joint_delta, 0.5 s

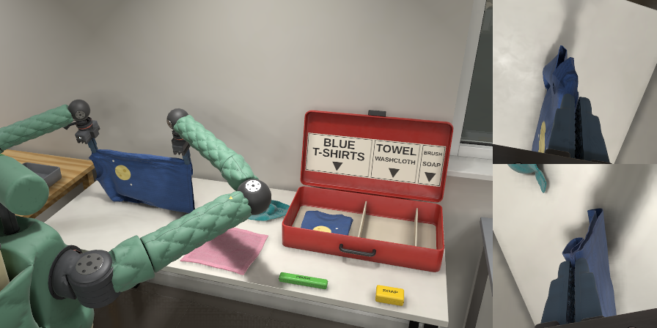R joints 103 43 -83 100 90 -96 -33, 822 -186 265, 24 0 -97, -97 0 -24, 3. L joints 103 49 -83 101 90 -96 -39, 820 266 264, 25 0 -97, 97 0 25, 3. Torso joints 459. Base. Camera -817 -1023 1146, 84 30 -44, 32 -95 -3

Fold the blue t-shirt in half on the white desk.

R477545485604470535557498 L467548497602469532551497
